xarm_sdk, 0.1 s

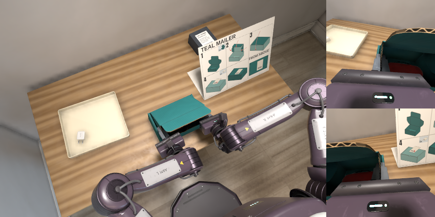R 536 -114 132, 91 -2 -40, -5 -100 -5, 2. L 536 95 131, 91 2 -41, 4 -100 5, 2. Base. Camera 296 206 1025, 34 -17 -93, -45 -90 0
right.set_servo_cartesian([536.4, -114.3, 132.2, -173.0, -66.0, -9.2])
right.set_gripper_position(18)
left.set_servo_cartesian([535.6, 95.1, 130.8, 173.6, -65.9, 8.0])
left.set_gripper_position(18)
base.move(0.0, 0.0, 0.0)

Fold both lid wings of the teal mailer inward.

right.set_servo_cartesian([536.3, -115.0, 130.3, -172.9, -65.8, -9.3])
right.set_gripper_position(280)
left.set_servo_cartesian([535.9, 95.6, 130.9, 173.2, -65.8, 8.6])
left.set_gripper_position(28)
